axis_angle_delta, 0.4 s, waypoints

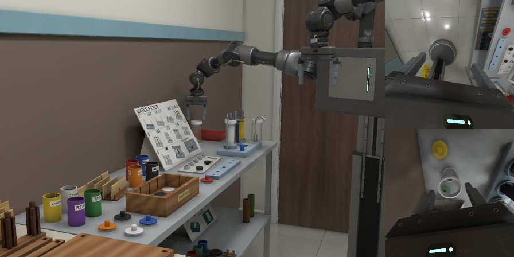R 276 -848 153, 0 0 -100, -73 68 0, 72. L 452 81 407, 0 0 -100, 26 -97 0, 110. Base. Camera 1800 1143 528, -59 -79 -17, -80 60 0

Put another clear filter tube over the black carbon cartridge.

right position: 0.0 0.0 -2.8
left position: 0.0 0.0 0.0
base: 0.0 0.0 0.0
